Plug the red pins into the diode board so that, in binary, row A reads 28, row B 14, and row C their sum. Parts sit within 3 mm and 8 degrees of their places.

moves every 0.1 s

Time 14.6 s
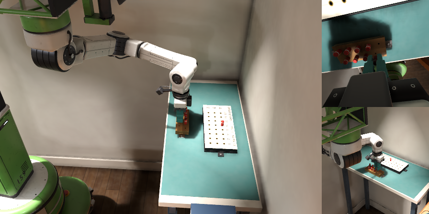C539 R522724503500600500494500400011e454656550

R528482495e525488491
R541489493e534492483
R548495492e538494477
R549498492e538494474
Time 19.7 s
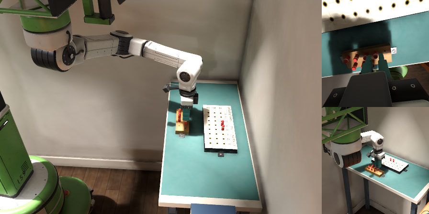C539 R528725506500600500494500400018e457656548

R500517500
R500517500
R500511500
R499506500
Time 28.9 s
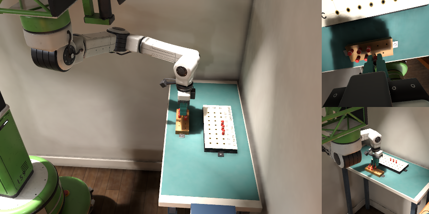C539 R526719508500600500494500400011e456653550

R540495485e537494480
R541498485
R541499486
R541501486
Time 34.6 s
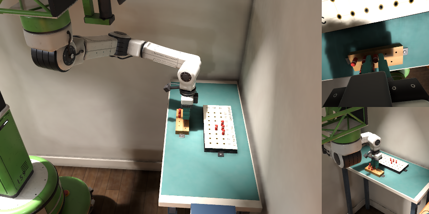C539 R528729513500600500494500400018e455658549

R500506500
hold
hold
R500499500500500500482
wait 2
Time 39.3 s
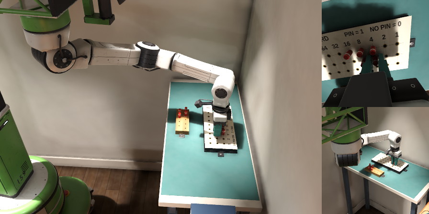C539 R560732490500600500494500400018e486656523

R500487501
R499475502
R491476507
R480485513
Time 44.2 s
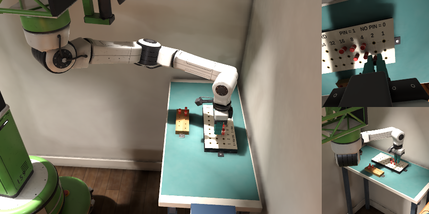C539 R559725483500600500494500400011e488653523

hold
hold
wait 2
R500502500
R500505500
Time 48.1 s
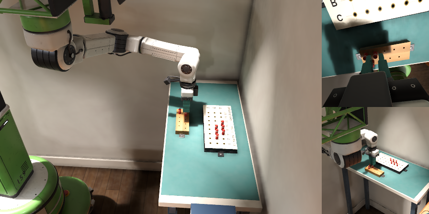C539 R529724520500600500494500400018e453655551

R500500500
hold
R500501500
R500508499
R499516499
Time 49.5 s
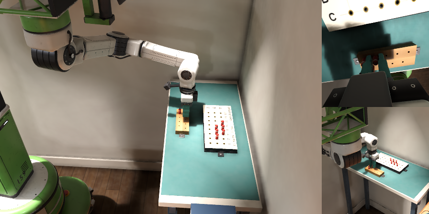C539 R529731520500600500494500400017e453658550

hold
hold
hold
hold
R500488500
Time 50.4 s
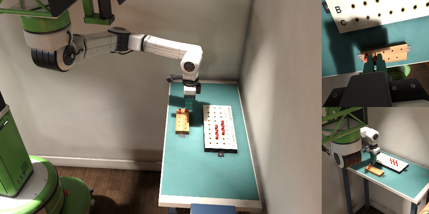C539 R533720519500600500494500400011e455653551

R541490484e539491480
R546498482e542493474
R544504484e539497471
R531514488
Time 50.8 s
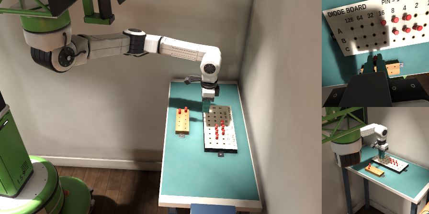C539 R550719513499600500494500400011e473650540

R517521493
R506515498
R502505500
hold
hold
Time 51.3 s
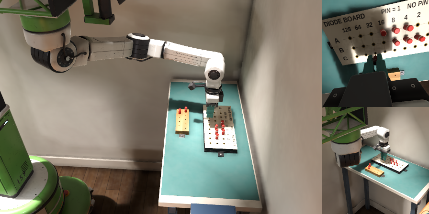C539 R554725511500600500494500400011e477653536

R500503500
R500506500
R500506500
R499505500
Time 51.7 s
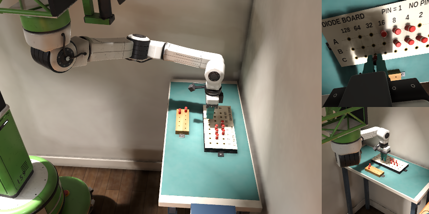C539 R554727511500600500494500400011e477654535

R499505500
R500507500
R500508500
R500509500
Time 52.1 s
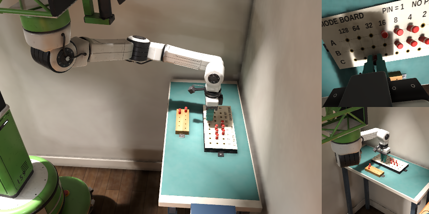C539 R554730511500600500494500400011e477656535

hold
R500502500
hold
hold
R500502500500500500510
R500502500500500500507
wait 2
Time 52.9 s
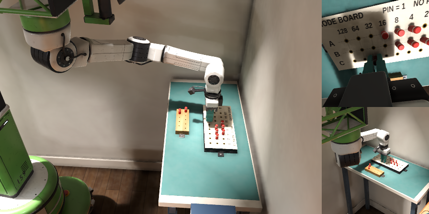C539 R554731511500600500494500400011e477656534

hold
hold
hold
hold
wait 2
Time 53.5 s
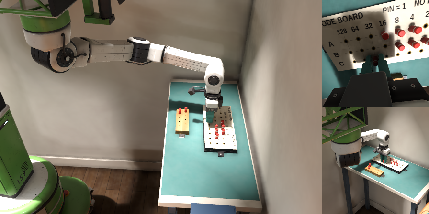C539 R554732511500600500494500400018e477656534

R500487500
R498476500
R490476504e490487515
R479485509e482491520
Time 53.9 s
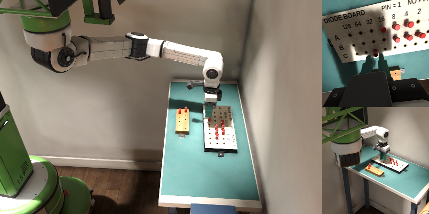C539 R553724512500600500494500400018e475653537

R469492513
R463496515
R461499516
R461500516e464501522
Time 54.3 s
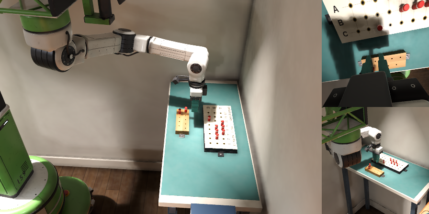C539 R538722518500600500494500400018e461653547

R463501515e465500519
R466501514e468501515
R475505510e476504509
R484507506e485504505
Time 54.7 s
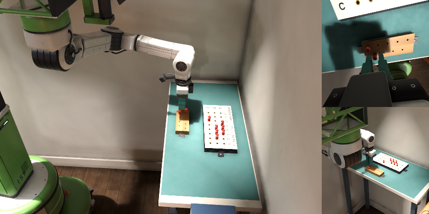C539 R523724523500600500494500400018e448654554

R492505503
hold
hold
hold
R500508500
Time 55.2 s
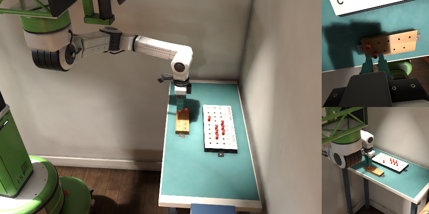C539 R522725524500600500494500400018e446654554

R500516500
R500517500
R500512500
R500506500
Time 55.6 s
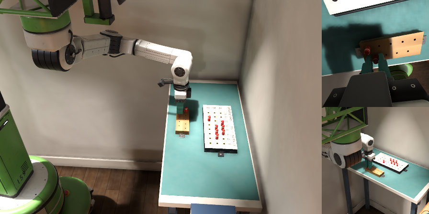C539 R522731524500600500494500400018e446658553

hold
hold
R500500500500500500482
hold
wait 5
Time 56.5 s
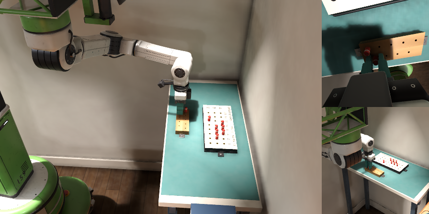C539 R522731524500600500494500400014e446658553

hold
hold
hold
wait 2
R500488499
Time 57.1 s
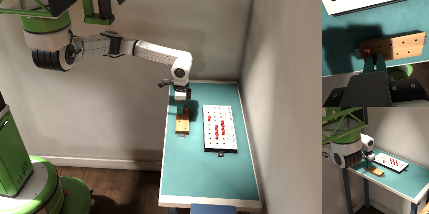C539 R522731524500600500494500400011e446658553

R500476499
R505472496
R512475490e514484500
R525482478
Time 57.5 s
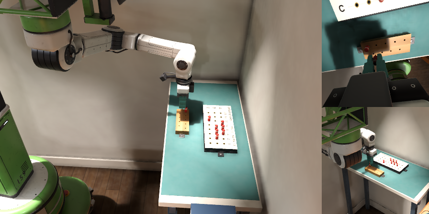C539 R526720521500600500494500400011e449653554

R536489468
R541496463
R541499463
R541502464e543498469
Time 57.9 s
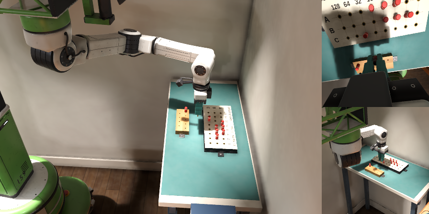C539 R543719506499600500494499400011e467652544

R539506466e539498468
R527514476
R514520487
R505514496
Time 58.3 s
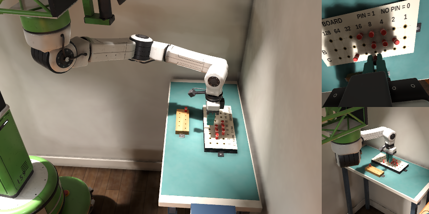C539 R553724497499600500494500400011e480653533

R501505499
hold
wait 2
R500502500
R500505500
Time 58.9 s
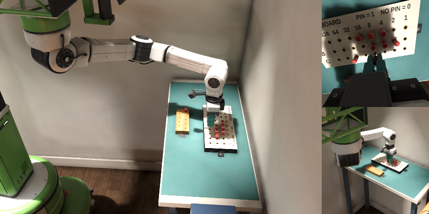C539 R553725497500600500494500400011e480654532

R500506500
R500505500
R500506500
R499507500
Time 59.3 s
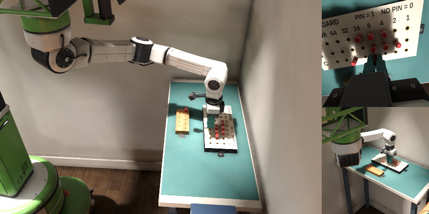C539 R554728497500600500494500400011e480656531

R500509500
R500509500
hold
R500502500
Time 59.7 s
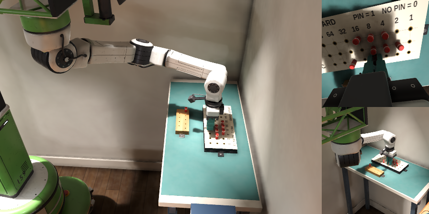C539 R554731497500600500494500400011e480657531

hold
hold
R500502500500500500510
R500502500500500500507
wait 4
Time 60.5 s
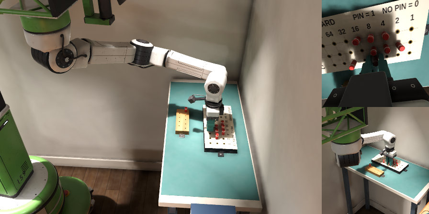C539 R554732497500600500494500400018e480657531

hold
hold
R500486500
R498475501
R492476510e492487514
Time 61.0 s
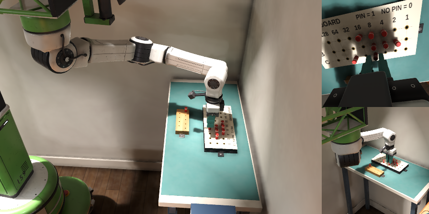C539 R553725498500600500494500400018e479655532

R485485520e484491520
R477492529e475495525
R472497534500500500500
R471499536
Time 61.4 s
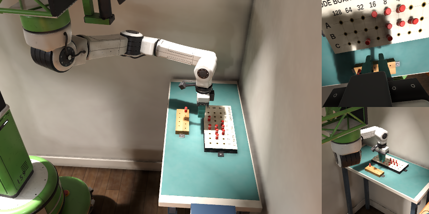C539 R543722510500600500494500400018e469653542

R471500536
R472500535
R474502532e470498518
R481505524
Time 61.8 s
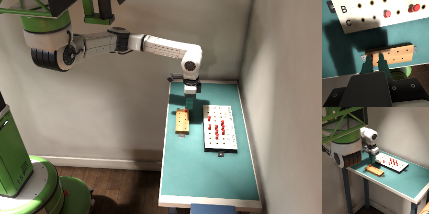C539 R532723523500600500494500400018e455653551

R488507515
R495505506
hold
R500500500
hold
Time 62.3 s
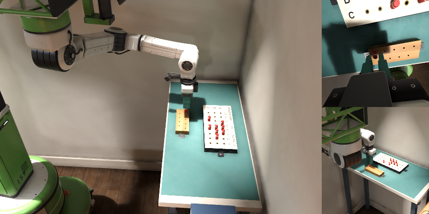C539 R529725527500600500494500400018e451654552

hold
hold
R500508500
R500516500
R500516500
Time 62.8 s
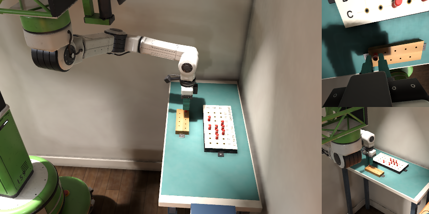C539 R529727527500600500494500400018e451656552

R500511500
R499506500
hold
hold
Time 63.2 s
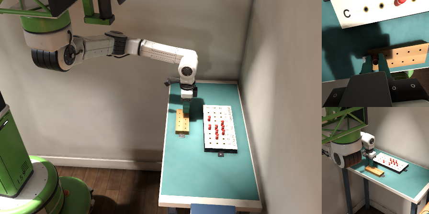C539 R529731527500600500494500400018e451657551

R500500500500500500482
hold
hold
hold
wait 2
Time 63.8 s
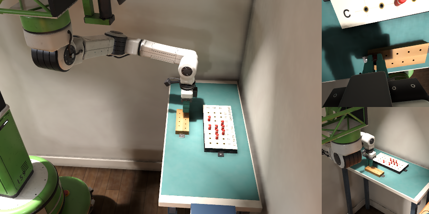C539 R529731527500600500494500400011e451657551

hold
hold
R500488500
R500476499
R503472494
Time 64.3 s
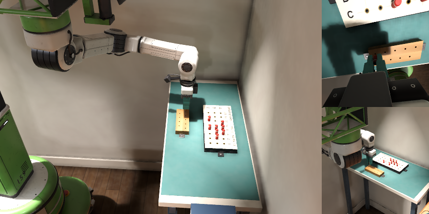C539 R529725527500600500494500400011e451655552

R507475487e510486500
R514482473e521489493
R520489460e530494486
R523496454
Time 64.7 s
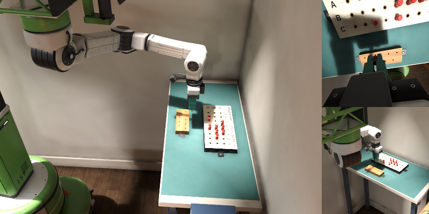C539 R535719516500600500494500400011e460651549

R524498454
R524500454
R524500453
R523502454
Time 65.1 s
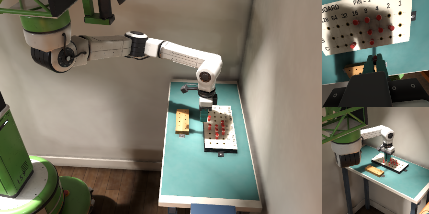C539 R547718494500600500494500400011e475652538

R521506457e529501470
R515514470e520503477
R508519484
R502514495
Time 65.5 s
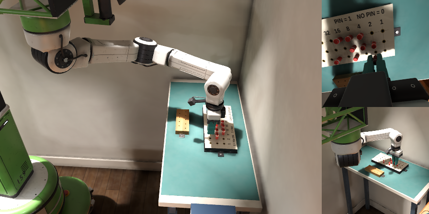C539 R552725483500600500494500400011e484654528

R500505499
hold
hold
R500502500
R500505500
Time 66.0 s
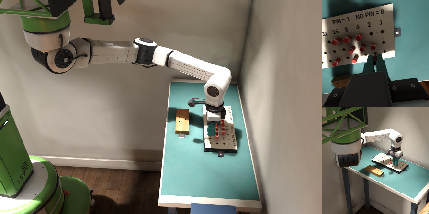C539 R552725483500600500494500400011e484655527

R500506500
R500506500
R500506500
R500507500
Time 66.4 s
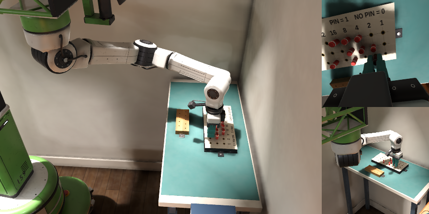C539 R552728483500600500494500400011e483656527

R500508500
R500508500
R500505500
hold
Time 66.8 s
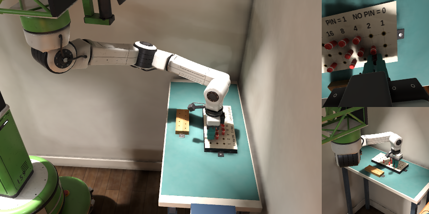C539 R552731483500600500494500400011e483658526

hold
R500502500500500500510
R500502500500500500507
hold
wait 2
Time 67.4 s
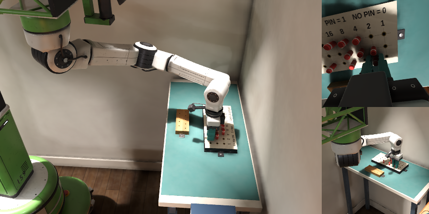C539 R553732483500600500494500400018e483658526

hold
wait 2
R499487500
R499473500
R495463500e500481510
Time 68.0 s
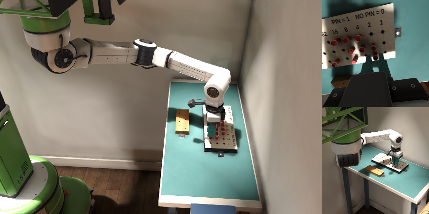C539 R552724483500600500494500400018e483656527

R490461499500500500532e498479513
R485463499
R481469498
R483477499
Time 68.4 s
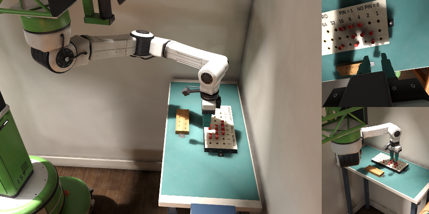C539 R546710482501600500494500400035e481649533

R487485499
R493493500
hold
hold
hold
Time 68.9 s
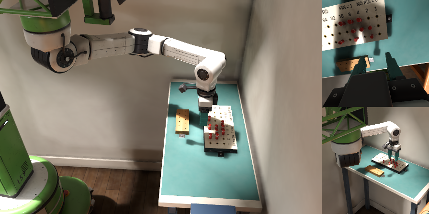C539 R543707482500600500494500400050e479647535

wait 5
R499499500
hold
R500499500
hold
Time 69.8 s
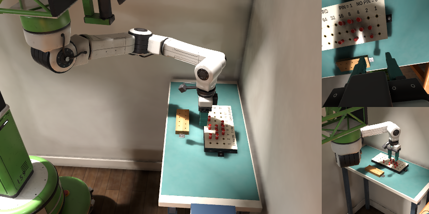C539 R543707482500600500494500400050e479647535

hold
hold
hold
hold
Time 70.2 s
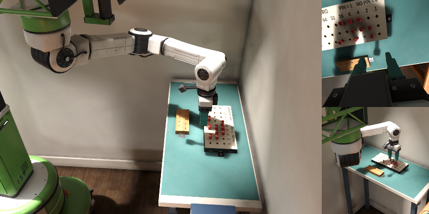C539 R543707482500600500494500400050e479647535

done
